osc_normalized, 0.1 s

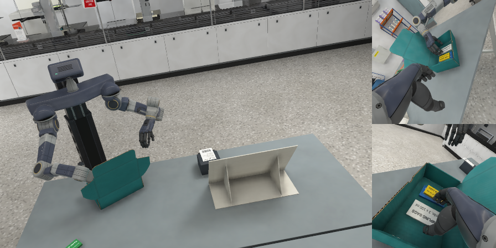R 532 -75 851, -19 0 -98, 0 100 0, 75, tips 15 2 124, 22 92 125, 4 92 125, -13 93 122, -28 93 108. L 458 235 965, 16 -2 -99, -43 90 -9, 71, tips 15 -3 124, 21 -90 125, 4 -90 125, -13 -90 122, -27 -92 108. Base. Camera 1915 -316 1932, -76 43 -50, 55 82 -14

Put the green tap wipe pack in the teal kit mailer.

[-0.008, -0.032, 0.120, -0.001, -0.008, -0.033, -0.59, 0.000, 0.000, 0.000, 0.000, 0.000, 0.000, 0.000, 0.000, 0.000, 0.000, 0.000, 0.000, 0.000, 0.000, 0.000, 0.000, 0.000, 0.000, 0.000, 0.000, 0.000, -0.49, 0.000, 0.000, 0.000, 0.000, 0.000, 0.000, 0.000, 0.000, 0.000, 0.000, 0.000, 0.000, 0.000, 0.000, 0.000, 0.000, 0.000, 0.000]
